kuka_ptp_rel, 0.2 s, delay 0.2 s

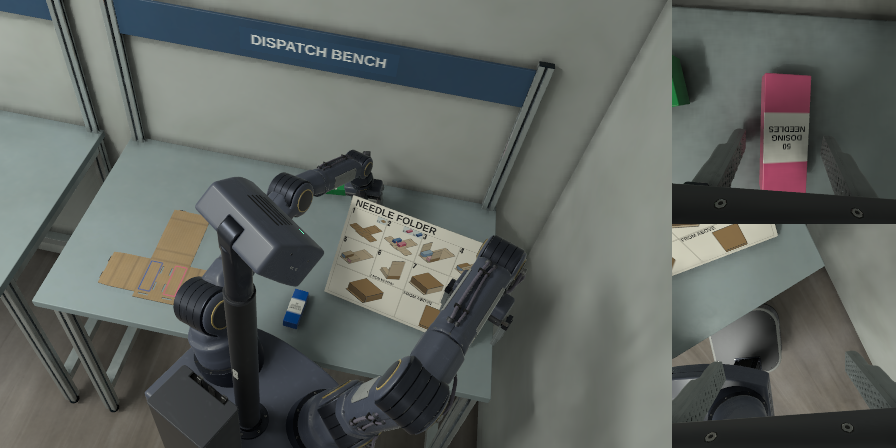R joints 17 -7 20 95 -18 93 1, 332 -296 386, 0 0 -100, 0 -100 0, 110. L joints 0 76 -9 34 -5 52 19, 750 194 29, 30 -11 -95, 31 -93 20, 68. Torso joints 575. Base. Camera -399 -385 1462, 55 33 -77, 59 -80 8

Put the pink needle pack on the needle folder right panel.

L: GRIP(30.4)
